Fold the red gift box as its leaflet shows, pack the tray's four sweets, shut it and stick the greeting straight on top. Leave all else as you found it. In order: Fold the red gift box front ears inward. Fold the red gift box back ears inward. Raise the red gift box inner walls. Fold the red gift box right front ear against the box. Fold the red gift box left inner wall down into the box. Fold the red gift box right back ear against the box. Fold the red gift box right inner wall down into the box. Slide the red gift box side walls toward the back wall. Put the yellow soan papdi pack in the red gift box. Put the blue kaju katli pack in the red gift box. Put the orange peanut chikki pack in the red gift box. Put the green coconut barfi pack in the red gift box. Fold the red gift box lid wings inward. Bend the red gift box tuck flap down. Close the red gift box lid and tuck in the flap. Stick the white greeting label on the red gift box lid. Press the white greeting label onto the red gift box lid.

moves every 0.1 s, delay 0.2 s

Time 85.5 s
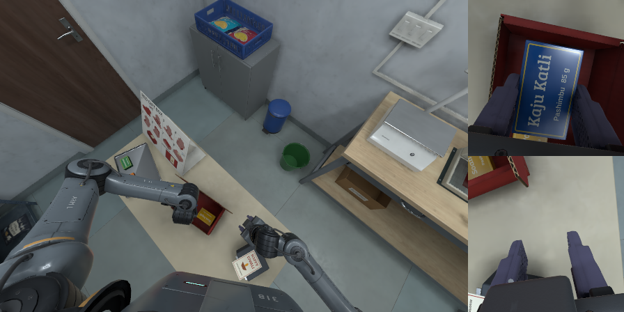C569 R512692242475594523568500574045e590641170 L441707262477595521554495584054e395612274 E509569

L499538499
L500528500
L500517500500500500512
L500507501
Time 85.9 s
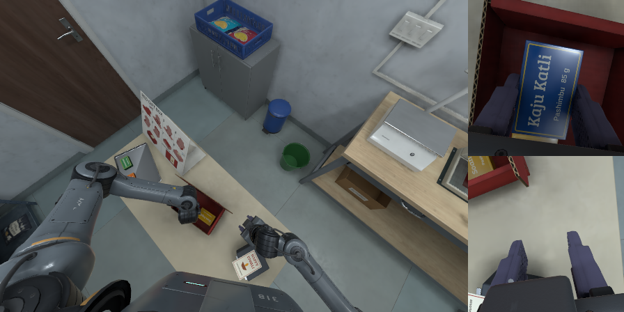C569 R512692242475594523568500574045e590641170 L441722262476595521554495584054e396616273 E509569

L500502500
hold
L500497500
L500480499
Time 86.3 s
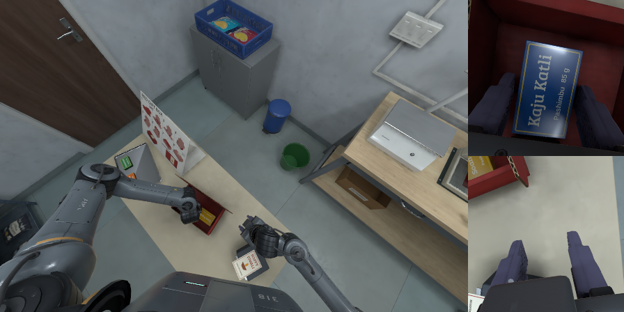C569 R512692242475594523568500574045e590641170 L441727262476595521554495584066e398617272 E509569

L498462499
L493453502e488483506
L487453508500500500500e489471514
L474468517499501500500e473463505
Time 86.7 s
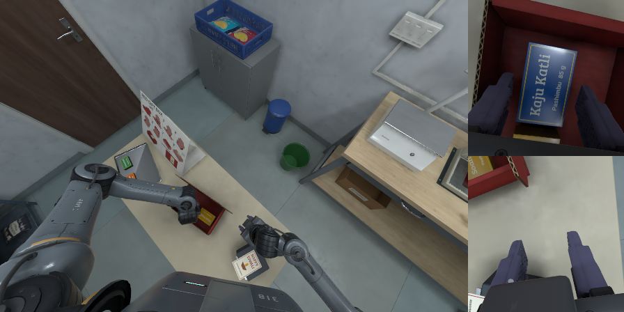C569 R512692242475594523568500574045e590641170 L441719262477595521554495584066e395615272 E509569

L461485525499503500500e452463484
L454496528498505499500e445463470
L455499529497507498497e451464466
L456501530496509497500
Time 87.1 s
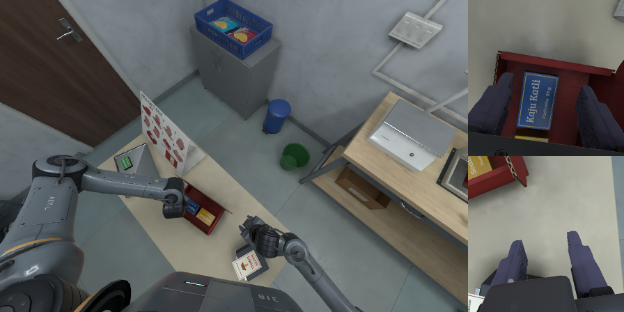C569 R513692242475594523568500574045e590641170 L430705269477595520555495583066e382601272 E509569

L455503529497509497500
L453504524497509498500
L451506519497509498500
L450507516497508498500
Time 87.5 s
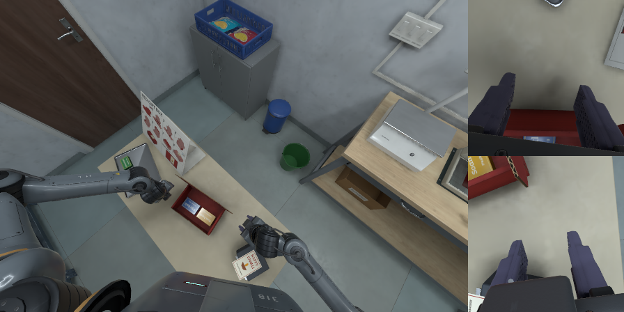C569 R512692242475594523568500574045e590641171 L410705281483597518564497576063e364588258 E509569

L449508512496508498500
L449508511496509498500
L449509511497509498497
L449509511497508498500
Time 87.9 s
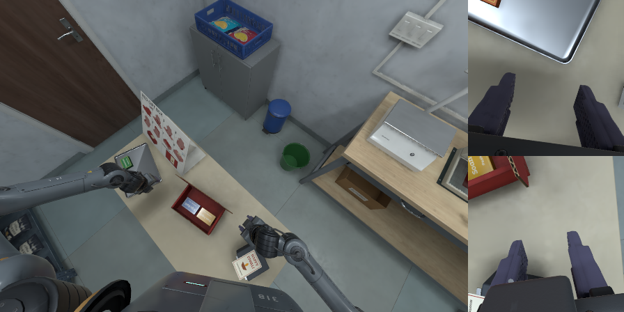C569 R512692242475594523568500574045e590641171 L388708289488598514573499568063e358582248 E509569

L449508511497508498500e501500503
L448508511497506498497
L452507512498504499500
L471505506499503500500
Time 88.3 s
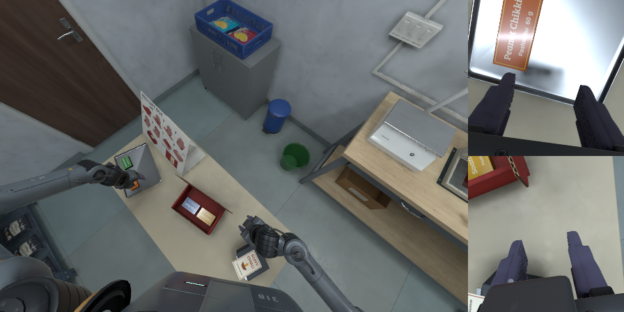C569 R512692242475594523568500574045e590641171 L365712293493599510582500558063e357581246 E509569

hold
hold
hold
hold
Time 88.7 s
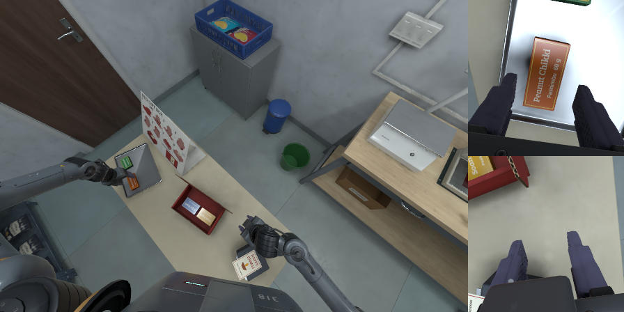C569 R512692242475594523568500574045e591641171 L352714296495599508584500554060e358583248 E509569

hold
L499521500500501500497
L499539499500501500496
L501534498500501500500
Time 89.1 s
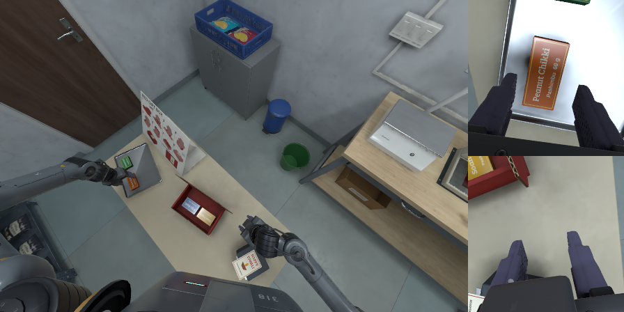C569 R512692242475594523568500574045e591641171 L352715296494599509584500554060e358583248 E509569

L500519498
L498508499
L500503500500500500497
hold
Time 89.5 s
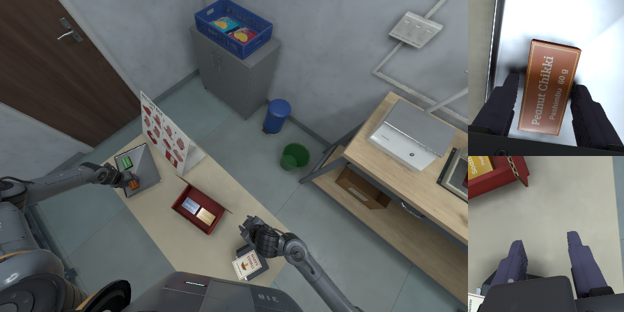C569 R512692242475594523568500574045e591641171 L351728296494599509585500553056e363592254 E509569

L500499500500500500497
hold
L500500500500500500497
hold
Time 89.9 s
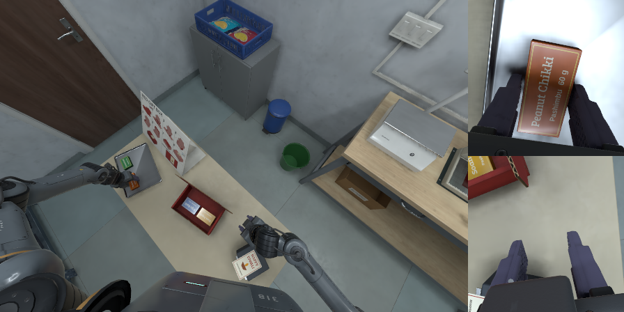C569 R512692242475594523568500574045e590641171 L352728296494599509585500553050e364592254 E509569

L500500500500500500497
hold
L500500500500500500497
hold
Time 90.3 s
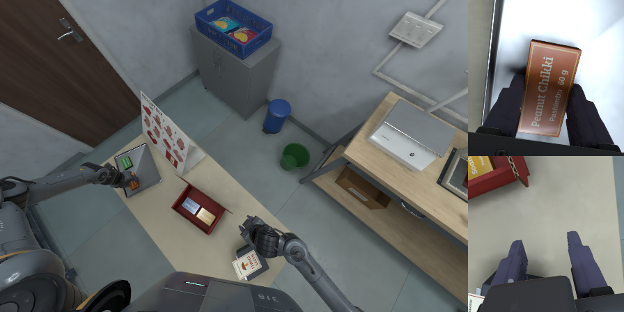C569 R512692242475594523568500574045e591641171 L352728296494599509585500553044e364592254 E509569

L500497500
L500484500
L502470500
L513465498500499500500
L528467495500498500500
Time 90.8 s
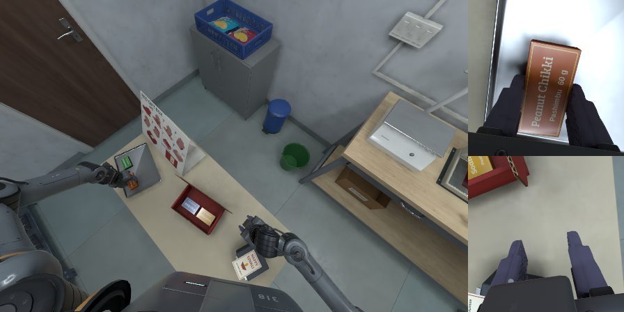C569 R512692242475594523568500574045e590641171 L352723296494599509585500553044e362590253 E509569

L542477492500496499500
L548487490500494499500
L550492490501493499500e501497504
L551494490501492499500e503500507
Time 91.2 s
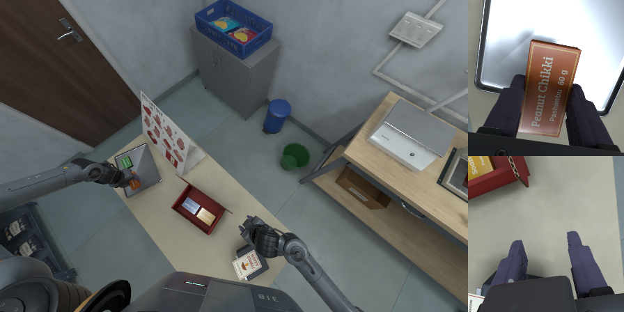C569 R512693242475594523568500574045e591641171 L366711293495599509582500557044e357581246 E509569

L551494490500492499500e504502509
L551494488500493499500
L551494489501493499500
L549495486500493499500
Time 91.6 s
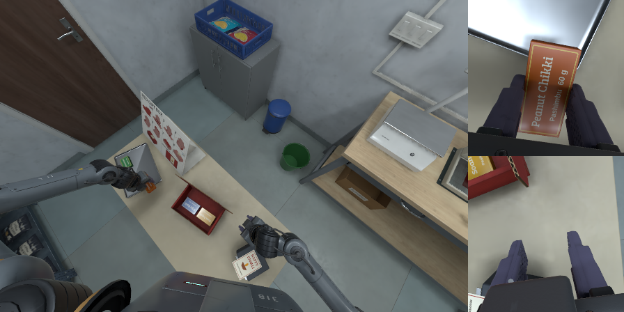C569 R512692242475594523568500574045e590641171 L388708288494599509575498566044e357580248 E509569

L548497481500493500500
L547498478500493500500
L546500475500493499500e515513520
L544501473501492499500e518515521
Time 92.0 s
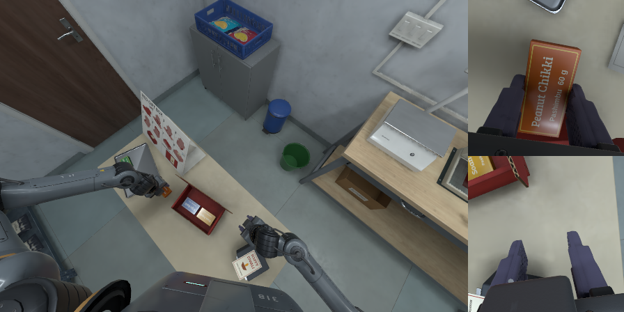C569 R512692242475594523568500574045e590641171 L410706282494599510568497574044e361584254 E509569

L544501472501492499500e522519522
L544501471500493499500
L544501472500494499500
L544501472500495499500
